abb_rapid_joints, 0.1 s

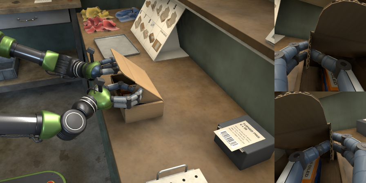R joints -9 -7 73 123 -49 -35, 580 -71 116, 99 15 3, 15 -98 -13, 0, tips 0 13 136, 12 29 146, -12 30 145. L joints -11 -8 74 128 -45 -39, 576 75 116, 100 -9 3, -9 -99 14, 0, tips 0 -14 136, 12 -29 146, -12 -31 146. Torso joints 757. Base. Camera 436 -661 554, 20 78 -60, 97 -25 0
T_ROB_R: MoveAbsJ [-9.3,-6.6,73.1,123.0,-48.5,-34.7], vmax, fine, tool0;
T_ROB_R: g_MoveTo 0.0;
T_ROB_R: Set_thumb [0.0,13.2,136.1];
T_ROB_R: Set_index [11.5,29.5,146.3];
T_ROB_R: Set_middle [-11.5,30.3,145.4];
T_ROB_L: MoveAbsJ [-11.3,-7.7,73.9,128.4,-44.7,-39.0], vmax, fine, tool0;
T_ROB_L: g_MoveTo 0.0;
T_ROB_L: Set_thumb [0.0,-13.7,135.9];
T_ROB_L: Set_index [11.5,-29.1,146.2];
T_ROB_L: Set_middle [-11.5,-30.8,145.5];
Set_torso [756.6];
Set_base [0.0,0.0,0.0];

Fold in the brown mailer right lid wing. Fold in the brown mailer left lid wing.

T_ROB_R: MoveAbsJ [-9.2,-5.9,71.3,124.1,-50.5,-37.3], vmax, fine, tool0;
T_ROB_R: Set_thumb [0.0,24.6,127.7];
T_ROB_R: Set_index [11.5,4.1,138.2];
T_ROB_R: Set_middle [-11.5,10.2,140.3];
T_ROB_L: MoveAbsJ [-11.5,-7.2,72.0,130.4,-46.6,-42.1], vmax, fine, tool0;
T_ROB_L: Set_thumb [0.0,-25.6,126.1];
T_ROB_L: Set_index [11.5,-4.5,138.1];
T_ROB_L: Set_middle [-11.5,-10.2,140.3];
Set_base [-0.1,0.1,0.0];
